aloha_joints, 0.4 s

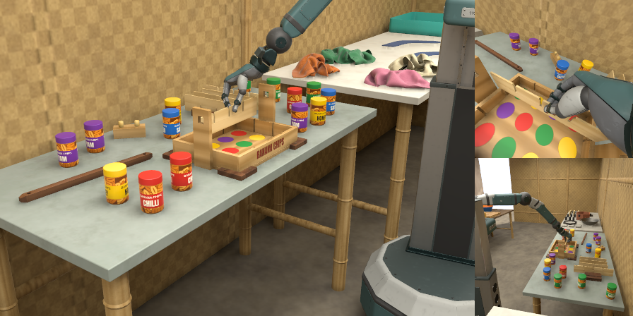R joints 60 81 56 3 47, 465 -630 122, 48 5 -88, -10 -99 -12, 0, tips 16 39 125, 21 52 122, 8 52 123. Torso joints 829. Base. Camera 1841 33 572, -84 -40 -37, -42 91 -1
[1.046, 1.418, 0.982, 0.050, 0.821, 0.00, 0.016, 0.039, 0.125, 0.021, 0.052, 0.122, 0.008, 0.052, 0.123, 0.829, 0.000, 0.000, 0.000]

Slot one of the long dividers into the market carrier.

[1.044, 1.442, 0.959, 0.046, 0.824, 0.00, 0.019, 0.066, 0.113, 0.020, 0.035, 0.113, 0.005, 0.042, 0.117, 0.829, 0.000, 0.000, 0.000]
